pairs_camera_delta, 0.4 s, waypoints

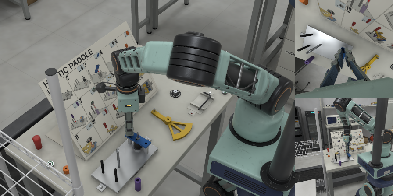R -59 100 1234, 0 73 69, -8 -69 72, 8. Base. Camera 1008, 0 -72 -69

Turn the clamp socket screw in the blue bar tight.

position x=+1 y=-1 z=+0 rotation rx=+0.5 ry=+0.2 rz=+0.3 grip=+10 | base forward=+0 left=+0 turn_left=+0.0
